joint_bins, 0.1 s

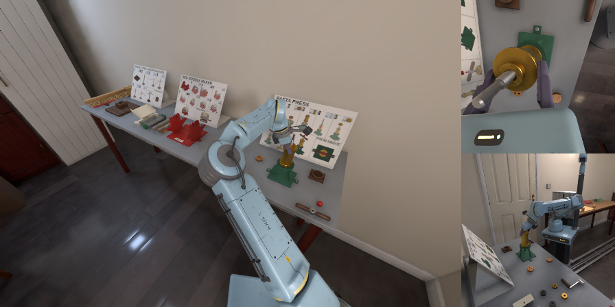R joints -51 61 -85 86 -118 -92 95, 592 15 190, -6 -47 -88, -99 12 0, 59. Torso joints 495. Base. Camera 24 195 641, 75 9 -65, 12 -99 0

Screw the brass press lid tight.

128 128 128 128 128 127 129 171 128 128 128 128
